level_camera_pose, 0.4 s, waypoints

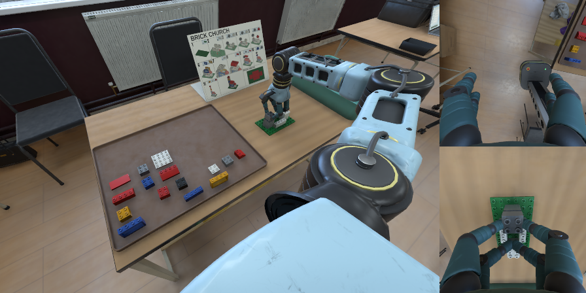R 227 482 589, 6 100 5, -54 -1 84, 24, tips 18 -20 130, 19 20 131, -19 4 126, -19 -5 126. L -483 241 -65, 0 100 0, 72 0 70, 112, tips 19 66 131, 19 -66 131, -19 -66 131, -19 66 131. Head -44 50. Camera 556, 0 77 64, 100 0 0
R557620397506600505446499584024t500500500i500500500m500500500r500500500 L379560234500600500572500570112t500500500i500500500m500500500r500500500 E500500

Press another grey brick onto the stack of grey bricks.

R557622397505600506445498583009t500532484i500453467m500473479r500529478
